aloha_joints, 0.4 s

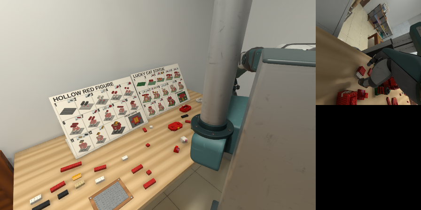R joints -19 90 32 97 154, 565 179 36, -18 22 -96, -77 -64 0, 32, tips 15 14 124, 15 79 125, 6 43 74. Torso joints 806. Base. Camera -351 130 533, 75 46 -47, 51 -86 -3
[-0.337, 1.577, 0.565, 1.699, 2.689, 0.33, 0.015, 0.014, 0.124, 0.015, 0.079, 0.125, 0.006, 0.043, 0.074, 0.806, 0.000, 0.000, 0.000]

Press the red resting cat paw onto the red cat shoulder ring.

[-0.337, 1.659, 0.455, 1.726, 2.689, 0.28, 0.015, 0.018, 0.124, 0.015, 0.075, 0.125, 0.006, 0.043, 0.074, 0.806, 0.000, 0.000, 0.000]
